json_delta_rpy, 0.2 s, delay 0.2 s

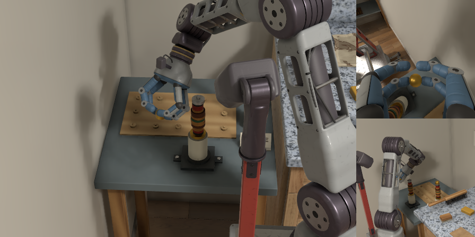R 564 410 186, -60 37 -71, 51 86 1, 9, tips 19 -17 129, 18 9 127, -18 18 130, -18 -19 130. Camera -563 249 1118, 77 7 -64, 8 -100 -2

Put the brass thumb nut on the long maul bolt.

{"arm": {"position": {"x": 4.7, "y": -27.4, "z": 18.2}}}
